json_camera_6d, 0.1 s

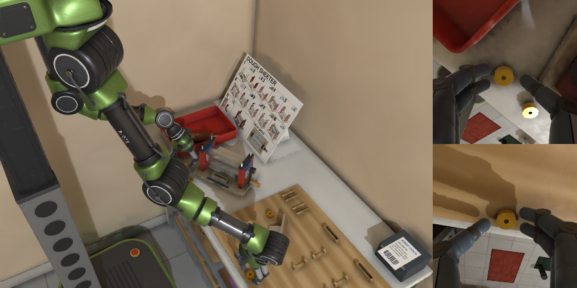R 108 412 1293, 1 72 69, 70 49 -52, 38, tips 0 -28 145, 12 27 146, -12 27 147. L -131 80 1657, 1 73 69, 95 20 -22, 37, tips 0 28 146, 12 -27 147, -12 -26 147. Base. Camera 1223, 0 -73 -69
{"right": {"position": [0.108, 0.412, 1.293], "rotation": [0.712, -0.488, 0.505, 0.702, 0.488, -0.519], "gripper": 0.038, "thumb": [0.000, -0.028, 0.145], "index": [0.012, 0.027, 0.146], "middle": [-0.012, 0.027, 0.147]}, "left": {"position": [-0.131, 0.080, 1.657], "rotation": [0.300, -0.656, 0.692, 0.954, 0.202, -0.223], "gripper": 0.037, "thumb": [0.000, 0.028, 0.146], "index": [0.012, -0.027, 0.147], "middle": [-0.012, -0.026, 0.147]}, "base": [0.000, 0.000, 0.000]}

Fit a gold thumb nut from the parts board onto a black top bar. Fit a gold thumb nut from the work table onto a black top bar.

{"right": {"position": [0.108, 0.418, 1.299], "rotation": [0.712, -0.487, 0.506, 0.702, 0.489, -0.518], "gripper": 0.038, "thumb": [0.000, -0.028, 0.145], "index": [0.012, 0.027, 0.146], "middle": [-0.012, 0.027, 0.147]}, "left": {"position": [-0.131, 0.086, 1.661], "rotation": [0.300, -0.656, 0.693, 0.954, 0.200, -0.223], "gripper": 0.038, "thumb": [0.000, 0.028, 0.146], "index": [0.012, -0.027, 0.146], "middle": [-0.012, -0.026, 0.147]}, "base": [0.000, 0.000, 0.000]}
